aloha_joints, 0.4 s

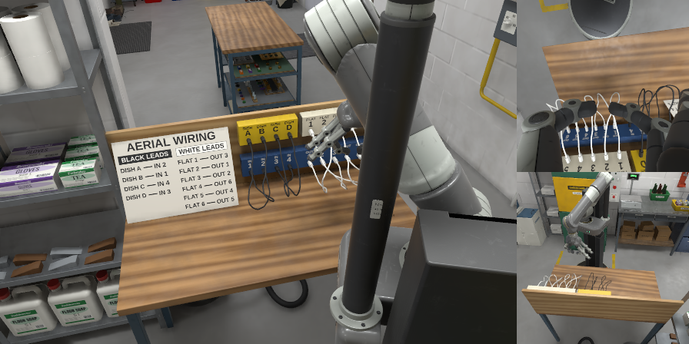R joints -82 34 -76 118 -121 -69 82, 480 160 312, 1 1 -100, -23 97 0, 18, tips 0 -22 157, 30 125 157, 0 19 160, -30 123 159. Torso joints 883. Base. Camera -484 219 944, 78 18 -59, 20 -98 -4
[-1.435, 0.596, -1.325, 2.064, -2.114, -1.205, 1.427, 0.12, 0.000, -0.022, 0.157, 0.030, 0.125, 0.157, 0.000, 0.019, 0.160, -0.030, 0.123, 0.159, 0.883, 0.000, 0.000, 0.000]

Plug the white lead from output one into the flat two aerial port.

[-1.435, 0.597, -1.328, 2.063, -2.119, -1.219, 1.438, 0.12, 0.000, -0.022, 0.157, 0.030, 0.124, 0.156, 0.000, 0.020, 0.160, -0.030, 0.126, 0.155, 0.883, 0.000, 0.000, 0.000]
